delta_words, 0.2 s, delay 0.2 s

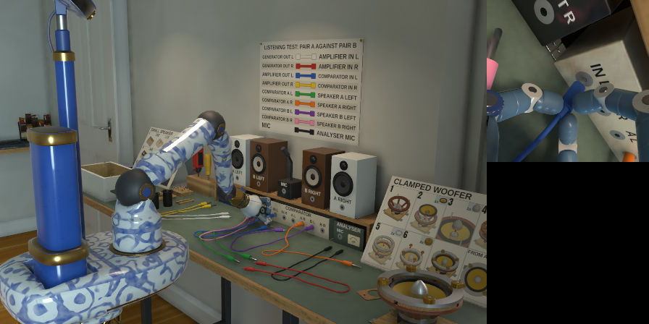R 98 611 1925, 64 55 53, 77 -41 -49, 11, tips 0 -13 132, 12 7 133, -12 7 133. Base. Camera 642, 0 20 98, 100 0 0

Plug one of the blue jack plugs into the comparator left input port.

R right 10 up 1 away 8 tipaway 0 close 4t500500500i494496500m500501500 B500500500
